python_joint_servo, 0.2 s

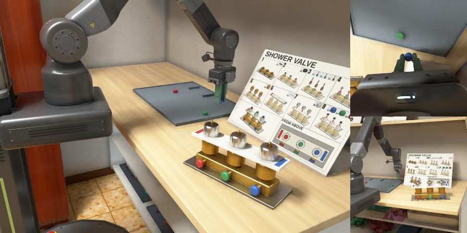R joints -8 55 82 0 42 71, 597 11 880, 0 0 -100, 90 45 0, 21. Torso joints 539. Base. Camera 53 -951 1258, 33 86 -38, 94 -34 2
arm.servo_j([-0.141, 0.969, 1.434, 0.007, 0.736, 1.244])
arm.gripper.move(0.021)
torso.move(0.539)
base.move(0.000, 0.000, 0.000)

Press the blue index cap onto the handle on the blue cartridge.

arm.servo_j([-0.045, 0.932, 1.475, -0.002, 0.734, 1.158])
arm.gripper.move(0.010)
